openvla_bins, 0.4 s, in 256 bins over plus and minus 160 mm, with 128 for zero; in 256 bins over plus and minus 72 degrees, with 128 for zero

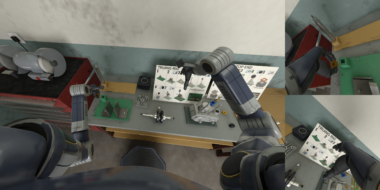R 238 -86 546, 0 57 82, 11 -82 57, 96, tips 15 -12 123, 21 106 124, 4 106 125, -13 107 122, -28 104 102. L -348 1 735, 0 57 83, 28 79 -54, 22, tips 15 -28 125, 24 -65 125, 6 -65 125, -10 -43 56, -22 -42 51. Base. Camera 729, 0 -57 -82

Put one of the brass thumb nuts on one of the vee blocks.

128 128 128 128 128 128 255 128 128 128 128 128 128 128 128 128 128 128 128 128 128 128 142 154 122 128 127 126 20 128 128 128 128 128 128 128 128 128 128 128 128 128 128 128 128 128 128
